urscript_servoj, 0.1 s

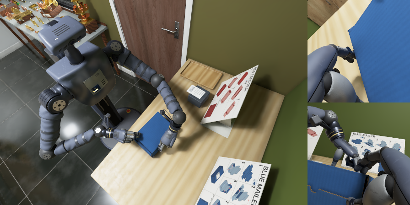R joints 2 47 -49 131 -49 -34 107, 433 -66 109, 56 59 -58, 74 -4 67, 50, tips 13 14 124, 24 79 125, 7 81 125, -10 40 66, -22 40 59. L joints 59 12 -51 60 79 -78 -59, 602 13 59, 0 0 -100, 3 100 0, 96, tips 15 12 123, 23 -106 124, 7 -107 125, -10 -40 66, -21 -39 59. Torso joints 660. Base. Camera 778 -204 969, -39 37 -84, 79 61 -9
servoj([0.0346, 0.8128, -0.8559, 2.2927, -0.8590, -0.6021, 1.8661]) # right
rq_move(121) # right
set_thumb([0.013, 0.014, 0.124]) # right
set_index([0.024, 0.079, 0.125]) # right
set_middle([0.007, 0.081, 0.125]) # right
set_ring([-0.010, 0.040, 0.066]) # right
set_little([-0.022, 0.040, 0.059]) # right
servoj([1.0326, 0.2048, -0.8933, 1.0390, 1.3792, -1.3641, -1.0224]) # left
rq_move(0) # left
set_thumb([0.015, 0.012, 0.123]) # left
set_index([0.023, -0.106, 0.124]) # left
set_middle([0.007, -0.107, 0.125]) # left
set_ring([-0.010, -0.040, 0.066]) # left
set_little([-0.021, -0.039, 0.059]) # left
set_torso([0.660])
set_base([0.000, 0.000, 0.0000])

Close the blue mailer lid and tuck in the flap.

servoj([0.1360, 0.8321, -0.9422, 2.3506, -0.5755, -0.7712, 1.6943]) # right
rq_move(120) # right
set_thumb([0.014, 0.014, 0.124]) # right
set_middle([0.006, 0.079, 0.125]) # right
set_little([-0.021, 0.039, 0.060]) # right
set_index([0.024, -0.106, 0.124]) # left
set_middle([0.006, -0.107, 0.125]) # left
set_base([0.000, 0.000, 0.0001])
